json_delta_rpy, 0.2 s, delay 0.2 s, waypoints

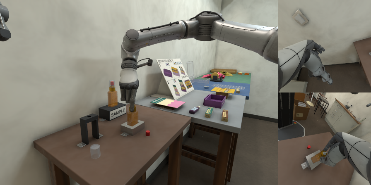R 582 -341 99, 0 -1 -100, -16 99 -1, 11, tips 15 32 134, 16 68 135, 7 48 68, -11 46 61. L 690 53 319, 0 0 -100, -100 0 0, 104, tips 9 10 133, 25 -112 135, 6 -113 135, -11 -113 131. Camera 446 204 292, 19 -95 -24, -98 -20 1

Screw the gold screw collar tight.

{"right": {"position": {"x": 0.2, "y": -0.3, "z": -0.2}, "rotation": {"roll": 0.4, "pitch": -0.6, "yaw": -27.0}, "grip": 0.00, "thumb": {"thumb_x": 4.1, "thumb_y": 27.3, "thumb_z": -10.0}, "index": {"index_x": 5.2, "index_y": -25.5, "index_z": -10.5}, "middle": {"middle_x": -0.1, "middle_y": 0.1, "middle_z": 0.0}, "ring": {"ring_x": 0.0, "ring_y": 0.0, "ring_z": -0.1}}, "left": {"position": {"x": 0.7, "y": 0.4, "z": -0.2}, "rotation": {"roll": 0.0, "pitch": -0.1, "yaw": 0.0}}}
